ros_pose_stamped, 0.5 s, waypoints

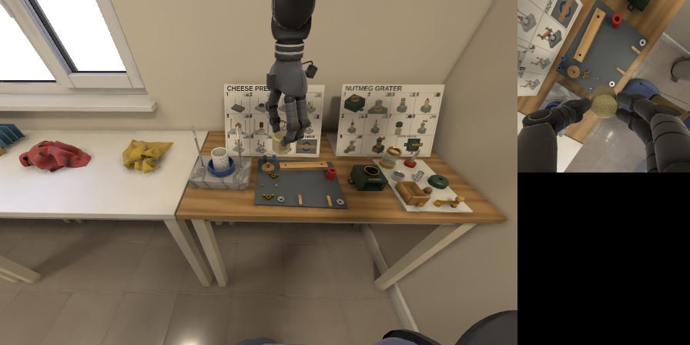R 589 -127 1079, 0 -1 -100, -93 -37 1, 41, tips 0 -32 176, 15 30 178, -15 32 178. Base. Head -6 42. Camera 138 -13 1349, 73 -8 -68, -11 -99 0
pose: {position: {x: 0.5894, y: -0.1270, z: 1.0786}, orientation: {x: 0.829, y: -0.559, z: 0.002, w: 0.006}}
gripper: {position: 0.0407}
thumb: {thumb_x: 0.0000, thumb_y: -0.0321, thumb_z: 0.1763}
index: {index_x: 0.0152, index_y: 0.0300, index_z: 0.1779}
middle: {middle_x: -0.0152, middle_y: 0.0321, middle_z: 0.1781}
base: {forward: 0.0000, left: 0.0000, turn_left: 0.000}
head: {pan: -0.106, tilt: 0.738}

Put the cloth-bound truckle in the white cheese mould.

pose: {position: {x: 0.6395, y: -0.0162, z: 1.1081}, orientation: {x: 0.831, y: -0.556, z: 0.002, w: 0.001}}
gripper: {position: 0.0260}
thumb: {thumb_x: 0.0000, thumb_y: -0.0272, thumb_z: 0.1754}
index: {index_x: 0.0152, index_y: 0.0270, index_z: 0.1769}
middle: {middle_x: -0.0152, middle_y: 0.0271, middle_z: 0.1771}
